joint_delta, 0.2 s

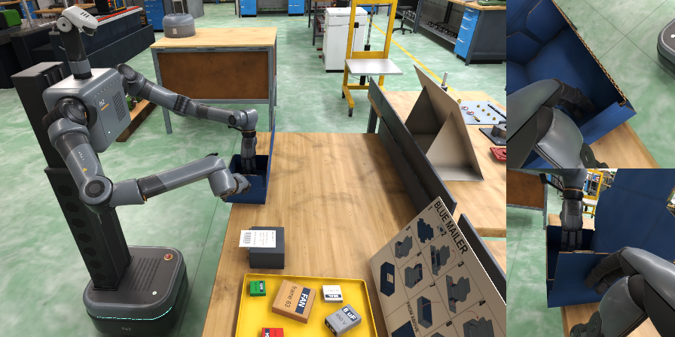R joints 35 49 -30 87 102 -67 -28, 579 -160 107, -27 35 -90, 57 81 15, 53, tips 17 12 124, 27 81 125, 6 82 124, -16 82 121. L joints 43 31 -38 78 61 -84 -55, 610 166 37, 6 37 -93, 0 93 37, 80, tips 17 2 124, 28 -94 125, 6 -95 124, -17 -95 121. Torso joints 673. Base. Camera 763 -1159 843, -8 84 -53, 100 8 -4

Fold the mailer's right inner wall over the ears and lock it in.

R519481469501474526520501t500500500i500500500m500500500r500500500 L500492484484485512501509t500500500i502483495m500500500r500500501 T501
